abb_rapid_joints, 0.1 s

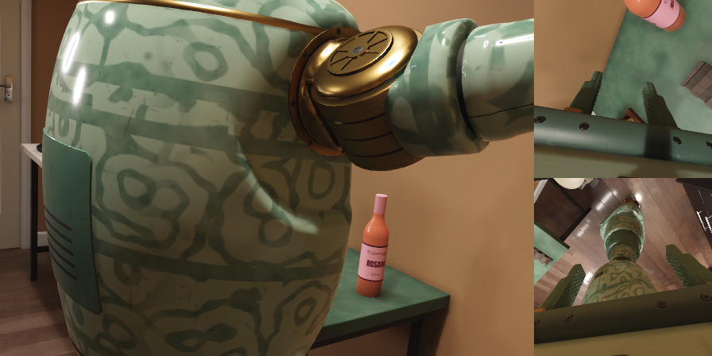R joints 139 71 -98 130 -94 127 -132, 277 -269 451, -9 12 -99, -48 -88 -6, 110. L joints 59 78 -76 130 41 -69 13, 480 342 227, 76 6 -65, -63 -18 -75, 55. Torso joints 376. Base. Camera -307 -585 495, 57 80 -20, 82 -56 9
T_ROB_R: MoveAbsJ [138.6,70.6,-97.5,129.9,-94.1,127.4,-132.1], vmax, fine, tool0;
T_ROB_R: g_MoveTo 110.0;
T_ROB_L: MoveAbsJ [59.4,77.6,-75.7,130.4,40.9,-69.0,13.1], vmax, fine, tool0;
T_ROB_L: g_MoveTo 55.1;
Set_torso [375.7];
Set_base [0.0,0.0,0.0];

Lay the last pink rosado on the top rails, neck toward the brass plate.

T_ROB_R: MoveAbsJ [138.5,70.7,-97.5,129.9,-94.1,127.3,-132.1], vmax, fine, tool0;
T_ROB_L: MoveAbsJ [69.7,66.4,-76.0,122.4,61.8,-81.1,8.5], vmax, fine, tool0;
Set_base [0.1,0.0,0.0];
